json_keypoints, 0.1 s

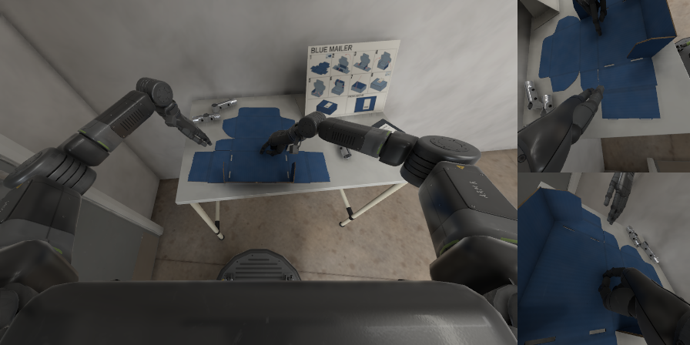R 538 -74 12, -1 -2 -100, 46 89 -2, 0, tips 33 78 95, 29 110 122, 6 40 64, -10 38 59, -22 37 54. L 531 289 74, -24 40 -88, -45 76 47, 28, tips 55 -104 74, 27 -143 98, 4 -150 106, -17 -135 106, -38 -116 92. Base. Head 0 55. Camera 84 1 588, 54 0 -84, 0 -100 0
{"right": {"points": [539.6, -71.3, 132.2, 533.4, -82.4, 12.5, 542.6, -64.7, 12.0], "thumb": [33.2, 78.3, 94.5], "index": [28.8, 109.9, 121.6], "middle": [5.6, 39.8, 64.5], "ring": [-10.1, 37.5, 58.9], "little": [-22.0, 37.2, 54.0]}, "left": {"points": [560.2, 240.4, 179.6, 520.8, 307.0, 84.9, 542.0, 270.9, 62.6], "thumb": [55.4, -103.7, 74.5], "index": [26.6, -142.8, 97.7], "middle": [4.1, -149.6, 106.0], "ring": [-16.7, -135.2, 106.5], "little": [-38.0, -116.2, 92.0]}, "base": [0.0, 0.0, 0.000], "head": [-0.001, 0.959]}

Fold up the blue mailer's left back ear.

{"right": {"points": [539.1, -70.7, 125.7, 531.5, -85.1, 6.4, 540.7, -67.4, 5.4], "thumb": [33.1, 78.9, 94.1], "index": [27.8, 102.2, 124.0], "middle": [5.8, 39.5, 64.6], "ring": [-10.1, 37.7, 58.7], "little": [-21.7, 37.0, 54.7]}, "left": {"points": [560.8, 240.6, 178.4, 520.9, 308.1, 84.3, 543.1, 270.2, 60.8], "thumb": [55.5, -103.6, 75.6], "index": [26.3, -143.5, 97.0], "middle": [4.1, -152.5, 103.0], "ring": [-17.7, -142.5, 99.3], "little": [-38.9, -121.8, 86.4]}}
